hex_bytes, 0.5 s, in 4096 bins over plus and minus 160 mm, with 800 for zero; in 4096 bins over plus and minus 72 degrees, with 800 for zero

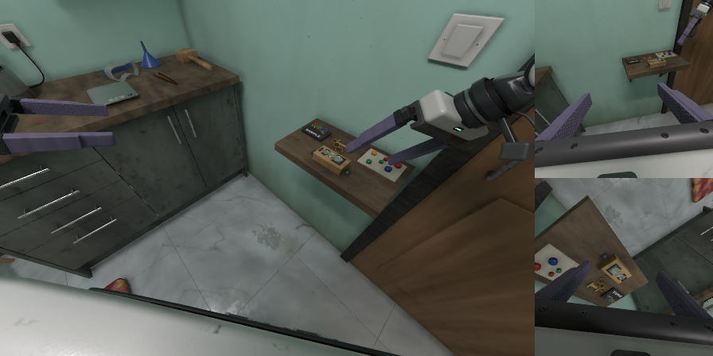R 261 292 329, -37 86 35, -93 -36 -9, 128. L -335 203 321, 76 36 54, 59 -3 -81, 128. Camera 437, 0 76 65, 100 0 0

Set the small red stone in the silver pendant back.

77E5B69169F684A2D8000800800800800800800000
